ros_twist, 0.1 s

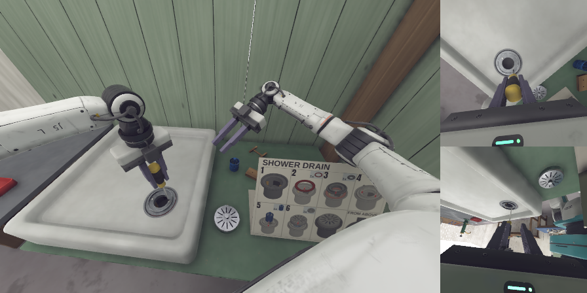R 499 -194 271, -14 83 -55, -98 -19 -3, 40. L 476 26 226, 0 0 -100, 40 -92 0, 29. Base. Head -25 42. Camera 146 -35 617, 68 -31 -67, -42 -91 0

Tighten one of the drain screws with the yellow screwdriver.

right_twist: {linear: {x: 0.000, y: 0.000, z: 0.000}, angular: {x: 0.00, y: 0.00, z: 0.00}}
right_gripper: {position: 0.040}
left_twist: {linear: {x: 0.001, y: 0.003, z: -0.024}, angular: {x: -0.04, y: 0.01, z: 1.35}}
left_gripper: {position: 0.000}
cmd_vel: {linear: {x: 0.000, y: 0.000}, angular: {z: 0.00}}
head: {pan: 0.00, tilt: 0.00}
